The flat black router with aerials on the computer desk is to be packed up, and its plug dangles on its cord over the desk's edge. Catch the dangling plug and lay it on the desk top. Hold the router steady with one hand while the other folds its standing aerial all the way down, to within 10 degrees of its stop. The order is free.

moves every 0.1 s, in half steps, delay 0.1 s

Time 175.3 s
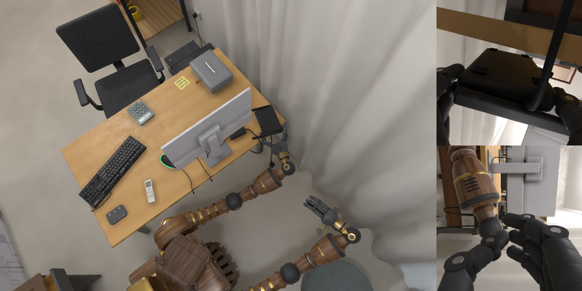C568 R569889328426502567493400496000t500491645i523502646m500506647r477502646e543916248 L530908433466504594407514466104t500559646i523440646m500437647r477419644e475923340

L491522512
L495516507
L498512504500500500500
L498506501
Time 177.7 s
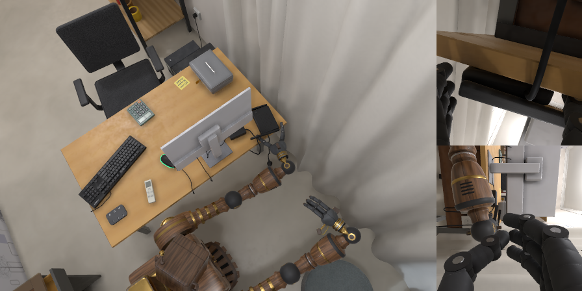C568 R569889328426503567493400496000t500492645i523502646m500506648r477502646e543916248 L530913432465505593408514464126t500575645i523426647m500426646r477426647e476926338

L525500435
L525498428
L524498430t500499500
L521500441
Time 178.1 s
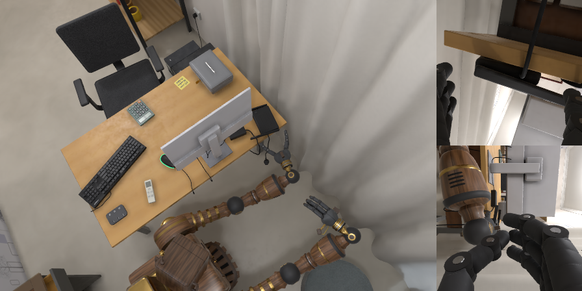C568 R569889328426502567493400496000t500492645i523502646m500506648r477502646e543916248 L535913418465505593408514464126t500576645i523426647m500426646r477426647e479928330

Rt500502498m500497498 L511500468
hold
L498498501
Rt500502499m500497499
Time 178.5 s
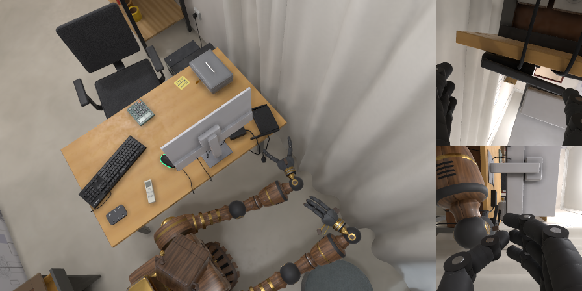C568 R569889329426502567493400496000t500492644i523502646m500506647r477502646e543916249 L537914412464505593408514464126t500575645i523426647m500426646r477426647e479928328

L500498500
L502500499t500498500i500502500m500502500r500502500
Rm500496499 L496506493499498491500t500490500i500510500m500511500r500510500
Rt500503499 L489516485500494477500t500488500i500512500m500512500r500512500
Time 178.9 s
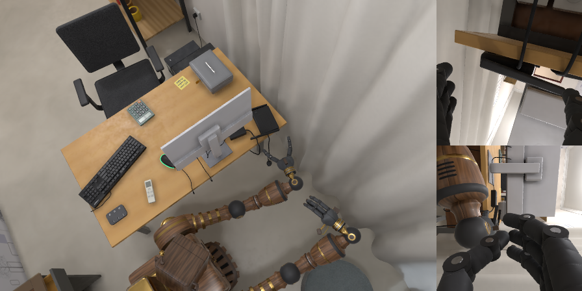C568 R569889328426502567493400496000t500491644i523502646m500506647r477502646e543916248 L537914412464505593408515464126t500574645i523428647m500428647r477427647e479928327

L481530479500492461500t500489500i500511500m500512500r500511500
L476540475501490451500t500492500i500511500m500511500r500511500
L478554474501486446500t500493500i500511500m500512500r500511500
R498498501 L481562476503484445500t500494500i500511500m500512500r500511500
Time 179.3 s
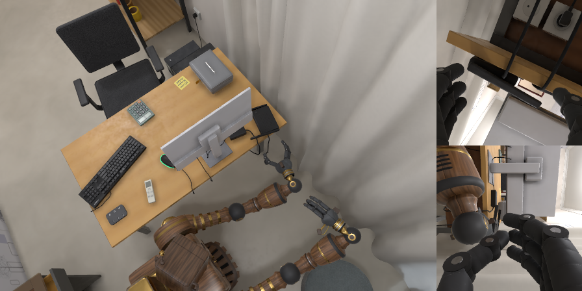C568 R569889328426502567493400496000t500491644i523502646m500506647r477502646e543916248 L533922407462517591420543458101t500562645i523443647m500443647r477442647e478937324

L488574479507484448500t500494500i500510500m500504500r500510500
L495586480509484448500t500493500i500504500m500505500r500504500
L500594484510484450500t500492500i500503500r500504500
L503596489511486455500t500497500i500500499m500501500r500501500
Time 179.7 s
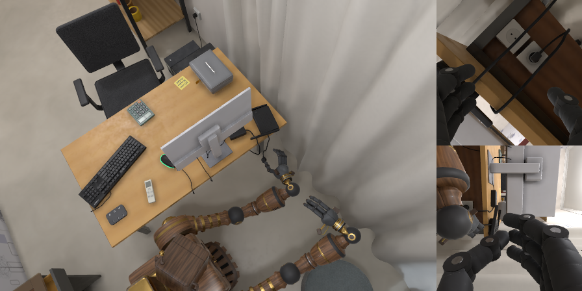C568 R569889328426503567493400496000t500491644i523502646m500506647r477502646e543916248 L531940402460528587449573454086t500555646i523452647m500452647r477452647e476944321

L504600491511486459500t500488500i500509500m500508500r500509500
L502600492510486462500t500497500i500501500m500501500r500501500
L499598494509488464500t500497500i500502500m500501500r500501500
Rt500502499 L494600494510488466500t500500499i500497500m500498500r500497500
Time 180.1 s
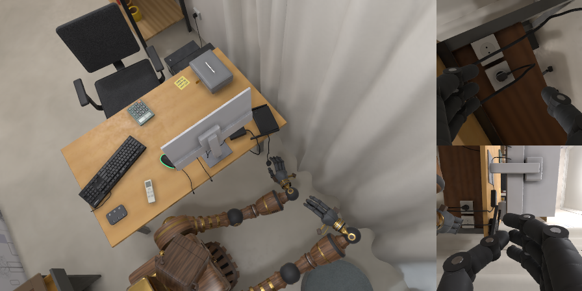C568 R569889328426503567493400496000t500491644i523502646m500506647r477502646e543916248 L532962400461533586479588456074t500548646i523456647m500456647r477456647e474949320

L493600495508488465500
L488600495506488466500
L484598496506488466500
L480596498505488465500
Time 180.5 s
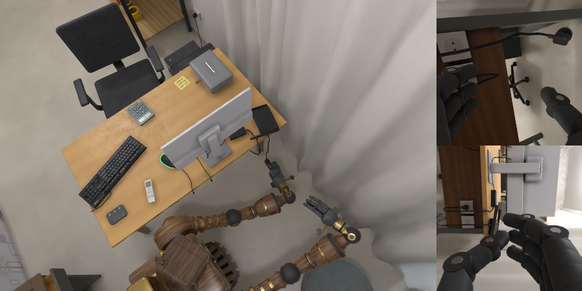C568 R569889329426503567493400496000t500491644i523502646m500506647r477502646e543916249 L530985399462538584507592462075t500548645i523454647m500455647r477454647e472954321

L475594501502488460500
R499496498 L473588509502490455500
R501500502 L475574517503492450500
R499500503 L481552523503494445500
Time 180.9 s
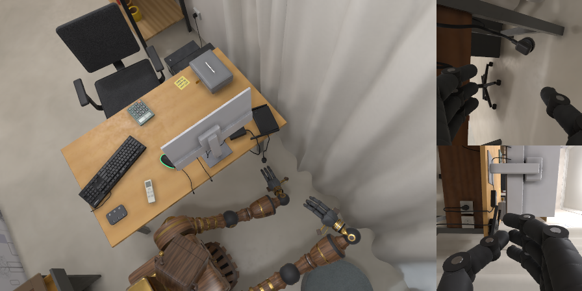C568 R569889328426502567493400496000t500491644i523502646m500506647r477502646e543915248 L525999400468548582539585466075t500548645i523454647m500455647r477454647e463966319

Rt500503499 L484530523504496444500
L485516522506498443500
R500500500 L488510519507500445500
L490506515507500445500
